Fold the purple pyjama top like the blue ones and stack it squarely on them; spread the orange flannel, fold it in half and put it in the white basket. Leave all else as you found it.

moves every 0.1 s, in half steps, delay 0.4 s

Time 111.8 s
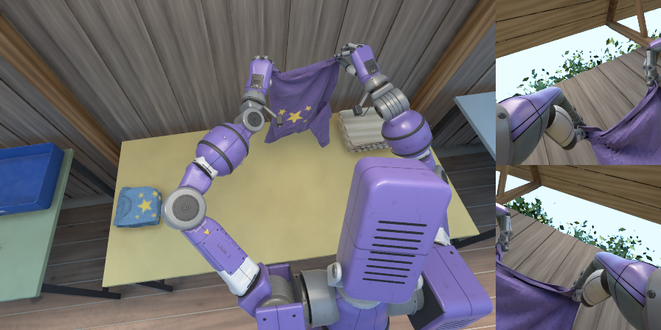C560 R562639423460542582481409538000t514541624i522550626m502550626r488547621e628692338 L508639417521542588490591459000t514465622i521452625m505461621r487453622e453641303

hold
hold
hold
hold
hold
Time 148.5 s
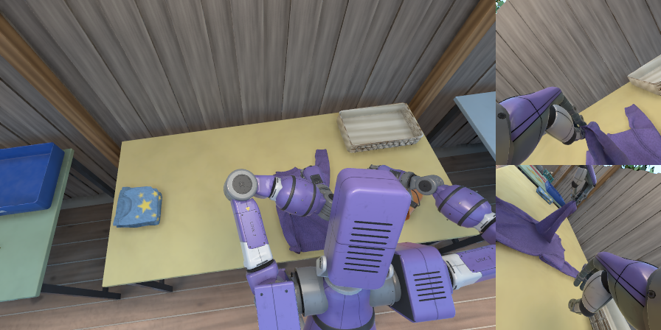C560 R618759374491593535415474547025t515527624i521567625m504567625r487568621e676699285 L548733366492592539519540410000t513463625i522451625m505450627r488453621e483679333

L537544498494496497500t504479492i495512495m501508496e542526509
L535544499494496497500t504482494i498511495e544532508
L534544498493496498500m501507496e535546508
L534542498493496498500e530562508
L534544498493496498500e530566505
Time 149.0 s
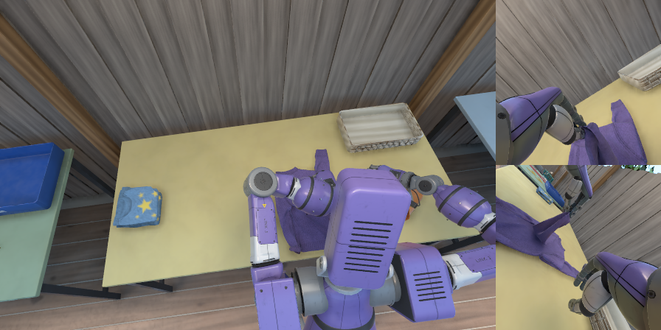C560 R618758374491593535415474547025t515527624i521567625m504567625r487568621e676699285 L561744365492594534522535409000t512463625i521451625m503451627r488453621e498685338

L534546498494496497500e527568502
L528548501494494497500e523574498
L524554502492494497500e516582493
L521556502492494497500e514582489
L518556502493494496500t505479492i498513494m502509495e513580485
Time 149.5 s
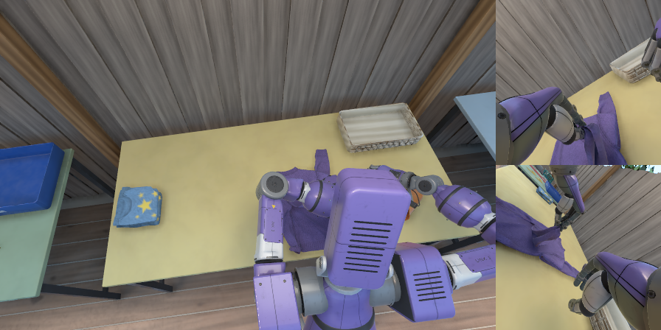C560 R618759374491593535415474547025t515527624i521567625m504567625r487568621e676699285 L570756364492596527526529408000t512463625i522451625m503451627r488453621e507699339

L520554500493494496500t504482494i498511496m502508496e516570482
L518552502493496496500t504481493i497512495e516558482
L510532502496498499500t503482494i495509496e509534489
L503510500i497510496
hold
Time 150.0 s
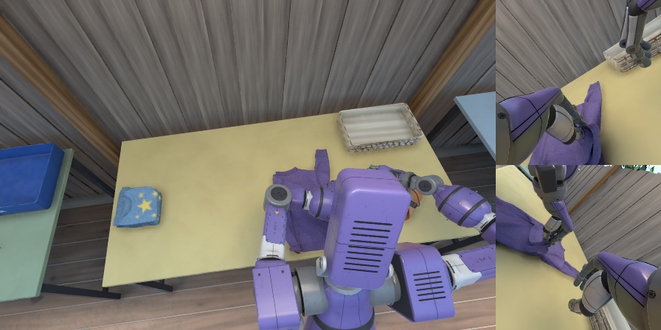C560 R618759374491593535415474547025t515527624i521567625m504567625r487568621e676699285 L576770364493598519533521408000t513463625i524452625m503451627r488453621e512720337

hold
L500500500
hold
Le499530487
Le499560476
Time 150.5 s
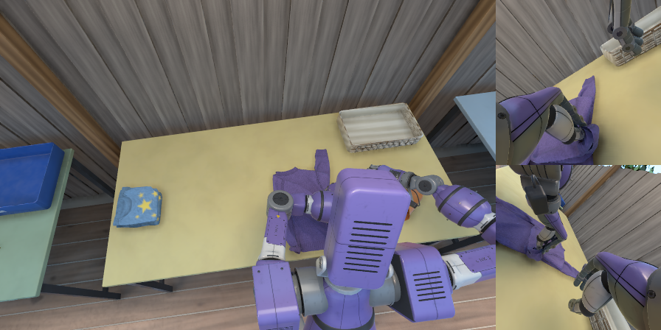C560 R618759374491593535415474547025t515527624i521567625m504567625r487568621e676699285 L578776364494598517534518408000t513463625i523452625m504451627r488453621e515728335

L500502500t504480493i497511496e503568469
Lt505477491i496513494m501509495e505566465
Lt505474489i496514493m501510494e509562461
Lt505471487i495516493m500511494e514560456
Lt505468485i493516492m499512493e519556457
R507500504499504501500 L503500500501504510500t507466483i495520490m500513493e526540464
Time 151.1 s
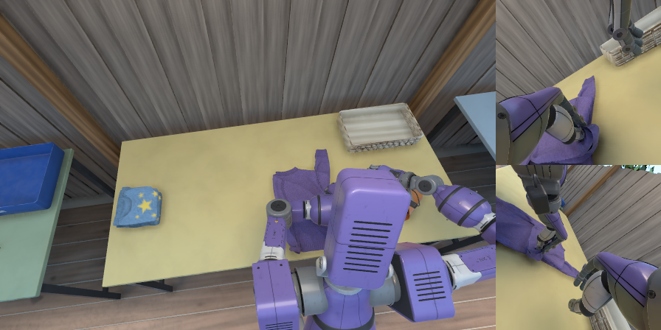C560 R618759374491593535415474547025t515527624i521567625m504567625r487568621e676699285 L578776364494598516534517408000t513463625i523452625m504451627r488453621e515738330

R515498507497508503500 L506500500504508521500e537528467
R520498509496510504500 L510498502505510526500e537516472
R520500509494510503500 L510500502504510527500t506468485i496518491m499512493e533508482
R518498510494510503500 L507500502504510527500t505475490i497514494m499510495e528500489
R518498510496510504500 L507500502504510527500t504483494i498510496m499508496
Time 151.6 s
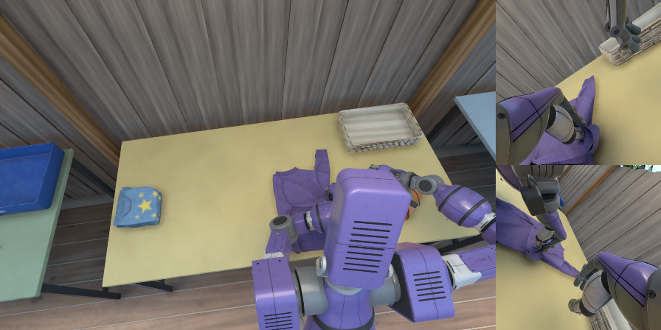C560 R619758375491594534416474549025t515527624i521567625m504567625r487568621e676699285 L578776364489598517532519407000t512463625i522452625m506450627r488453621e519752320

R520498509496510504500 L507500502504510527500e521494496
R521500510494510503500 L508500500504510527500
R517498509494512503500 L510506499504508524500
R513498507493514501500 L510512502502508523500
R511500506492514500500 L508516500502508523500
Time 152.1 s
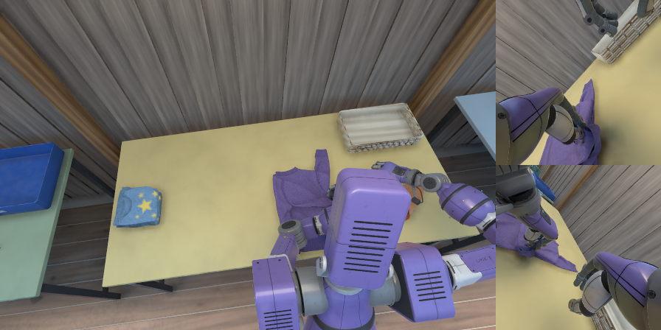C560 R624758377490595531422474557025t515527624i521567625m504567625r487568621e676698285 L580775365467592522517529406000t512463625i522452625m504450627r488453621e527754315

R511502506492514500500 L508514500502508523500
R510500507491512503500 L508514500502508523500
R508498506491512503500 L508514500501506521500
R506500503 L506510500501504513500e513504490
R501500501
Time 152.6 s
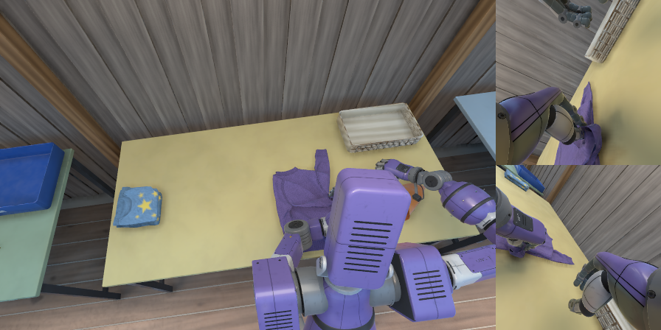C560 R629758379492597525430477568025t515527624i521567625m504567625r487568621e676698285 L581778365449581528502534406000t512463625i523452625m503451627r488453621e532752315

hold
hold
Li497509496m502507496r500499500
Lt504492497i498501499m501498498r499491502
Lt503510500i499484502m500483500r499481502
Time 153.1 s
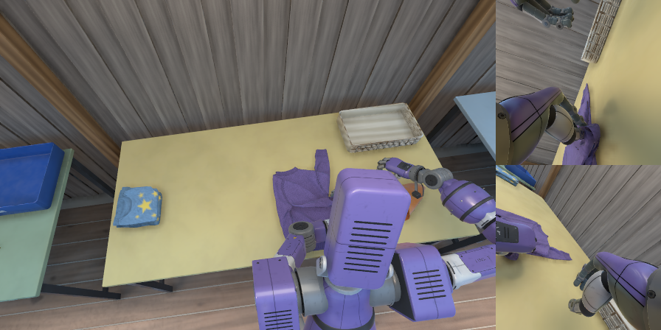C560 R630758380493597521435479573025t515527624i521567625m504567625r487568621e676700286 L582780365440574531494535406000t512463625i523452625m503451627r488453621e536752313

Lt503522500i500472502m500470501r500473501
Lt503524500i499469500m500475500r500474499
Lt500517499i499480498m501487498r501484498
Lt500506500i499491499m500494498r500492499
Lt500501500m500497499
Li500499500
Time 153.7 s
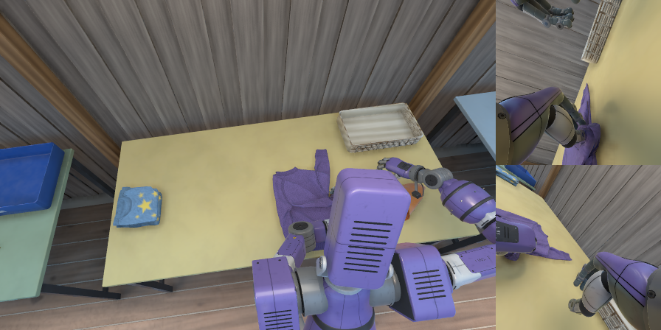C560 R630758380493597521435479573025t515527624i521567625m504567625r487568621e676700286 L582780365440574531494535406030t515476625i522434627m503430627r487431623e536752313

hold
hold
hold
hold
hold
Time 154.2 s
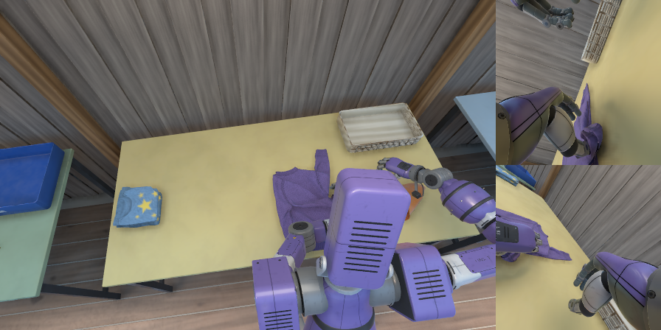C560 R630758380493597521435479573025t515527624i521567625m504567625r487568621e676700286 L582780365440574531494535406052t515487624i521420626m504420625r487419622e536752313

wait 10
L503482500500502497500
L504466501499506493500
L504460501499506493500
L503460503499506493500
L504460501500506492500
L501460501499506490500
L484464498499512487500e460494522
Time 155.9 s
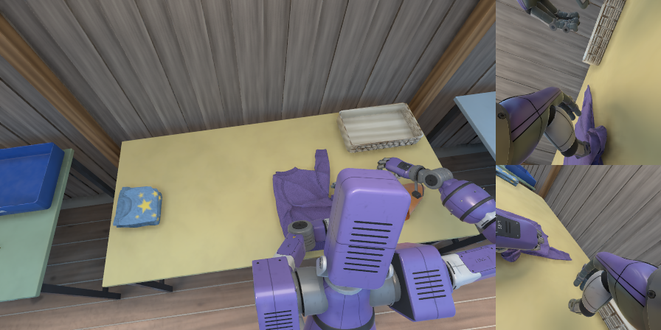C560 R630758380493597521435479573025t515527624i521567625m504567625r487568621e676700286 L583776365443576532493534406052t515487624i521420625m504420625r487419622e535751314

L465470495496518484500e429496533
L455472493496522482500e415496532
L455474491496522482500e415496527
L456474489495520483500e422508508
L456474492495520483500
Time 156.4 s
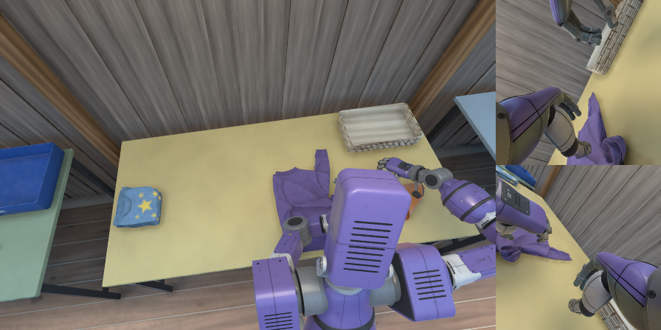C560 R630758380493597521435479573025t515527624i521567625m504567625r487568621e676700286 L583766366453581535489534407052t515487624i521420625m504420625r487419622e530749318

L455474493496522482500
L453476492497522483500
L438486485496524487500
L423498477493528493500
L414504474493530493500e369498459
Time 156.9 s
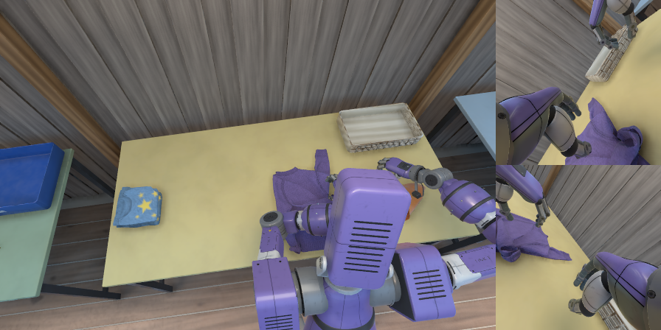C560 R630758380493597521435479573025t515527624i521567625m504567625r487568621e676700286 L572759364475589539476533409052t515487624i521420625m504420625r487419622e507751323

L410504476494532494500
L410502476494532494500
L414502474492532494500
L413504473492532494500
L413504476493532493500
